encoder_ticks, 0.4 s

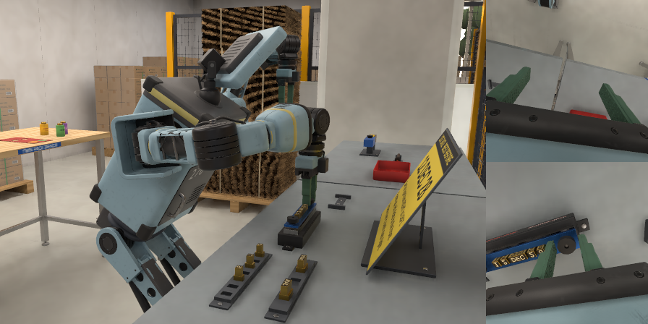R joints 130 38 -88 105 -82 95 -108, 500 -167 67, 0 0 -100, 9 100 0, 36. L joints 41 132 29 118 -34 97 -140, 302 309 289, 0 0 -100, 0 100 0, 110. Torso joints 347. Base. Camera 728 -1296 393, -34 92 -20, 94 35 1
3521,2486,1051,3238,1115,3134,817,36,2515,3551,2375,3395,1658,3154,454,110,347,0,0,2048

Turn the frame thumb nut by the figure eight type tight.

3512,2485,1067,3239,1106,3146,375,36,2517,3552,2376,3393,1659,3157,454,110,346,0,0,2048
